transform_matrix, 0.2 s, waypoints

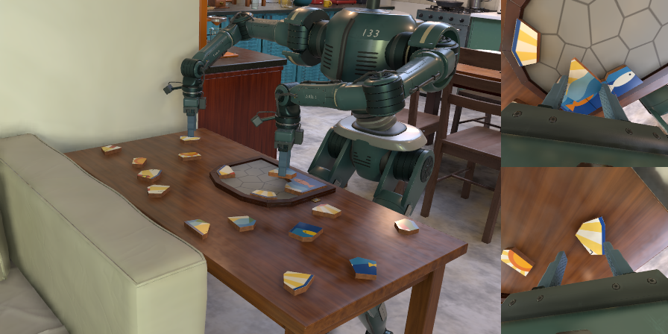R 276 -490 47, 1 1 -100, -72 -69 -1, 63. L 327 -37 59, -1 -1 -100, -85 -52 1, 54. Base. Camera 1445 884 605, -68 -64 -35, -70 72 5
right matrix: 0.691 -0.723 0.005 0.276 -0.723 -0.691 0.009 -0.490 -0.003 -0.010 -1.000 0.047; gripper: 0.063
left matrix: 0.523 -0.852 -0.010 0.327 -0.852 -0.523 -0.006 -0.037 0.000 0.011 -1.000 0.059; gripper: 0.054
base: 0.000 0.000 0.000

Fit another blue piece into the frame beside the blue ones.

right matrix: 0.611 -0.792 0.005 0.277 -0.792 -0.611 -0.001 -0.510 0.004 -0.003 -1.000 0.037
left matrix: 0.394 -0.919 -0.010 0.322 -0.919 -0.394 -0.007 -0.050 0.002 0.012 -1.000 0.049; gripper: 0.049
